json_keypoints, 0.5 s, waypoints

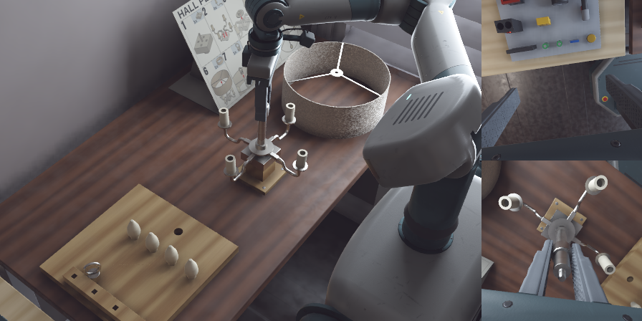R 541 -327 208, 0 0 -100, -41 91 0, 27. L 387 488 358, 0 0 -100, 0 -100 0, 128. Base. Camera -60 542 1127, 42 -56 -71, -79 -61 0
{"right": {"points": [541.7, -327.8, 328.4, 551.1, -348.6, 208.3, 531.9, -305.8, 208.5]}, "left": {"points": [387.6, 488.5, 478.4, 387.6, 414.3, 358.6, 387.4, 562.3, 358.3]}, "base": [0.0, 0.0, 0.000]}

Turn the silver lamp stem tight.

{"right": {"points": [541.9, -327.3, 328.3, 546.6, -335.8, 208.3, 536.8, -318.3, 208.3]}, "left": {"points": [387.6, 488.9, 478.1, 387.6, 414.7, 358.2, 387.4, 562.7, 358.0]}, "base": [-0.2, -0.1, 0.001]}
